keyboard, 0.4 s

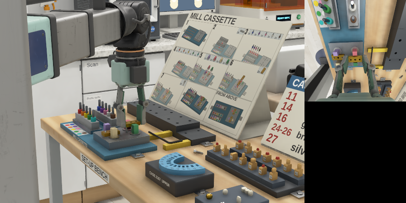R -49 330 1099, 0 100 -1, 87 0 50, 38. Camera 390, 0 25 97, 100 1 0

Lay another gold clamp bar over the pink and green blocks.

> f2 x8
